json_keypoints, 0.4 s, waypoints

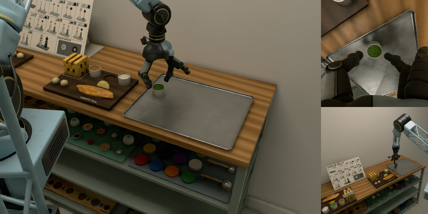R 670 -293 934, 2 -3 -100, 64 -77 3, 60, tips 0 -45 176, 30 120 161, 0 39 178, -30 123 158. Camera -404 -406 1600, 80 8 -60, 10 -99 1
{"arm": {"points": [667.1, -289.3, 1054.1, 644.0, -261.7, 932.9, 695.1, -323.3, 935.5], "thumb": [0.0, -44.9, 176.0], "index": [30.3, 120.2, 161.0], "middle": [0.0, 38.5, 177.9], "ring": [-30.3, 122.6, 158.3]}}

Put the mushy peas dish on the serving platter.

{"arm": {"points": [667.7, -289.0, 1041.7, 644.6, -261.4, 920.4, 695.8, -323.0, 923.1], "thumb": [0.0, -43.8, 176.0], "index": [30.3, 125.5, 155.9], "middle": [0.0, 40.1, 178.2], "ring": [-30.3, 124.1, 156.5]}}
